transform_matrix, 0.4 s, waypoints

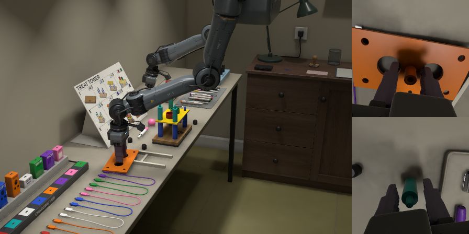R 582 -290 46, 17 4 -99, 25 -97 1, 40. L 431 383 35, 0 -6 -100, 12 -99 6, 36. Base. Camera -352 2002 926, 30 -88 -37, -95 -32 0
right matrix: 0.953 0.253 0.167 0.582 0.250 -0.967 0.038 -0.290 0.171 0.005 -0.985 0.046; gripper: 0.040
left matrix: 0.993 0.119 0.001 0.431 0.119 -0.991 -0.057 0.383 -0.006 0.057 -0.998 0.035; gripper: 0.036
base: 0.000 0.000 0.000

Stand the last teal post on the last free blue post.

right matrix: 0.953 0.253 0.167 0.582 0.250 -0.967 0.038 -0.290 0.171 0.005 -0.985 0.047; gripper: 0.020
left matrix: 0.993 0.119 0.001 0.432 0.119 -0.991 -0.057 0.383 -0.006 0.057 -0.998 0.035; gripper: 0.013
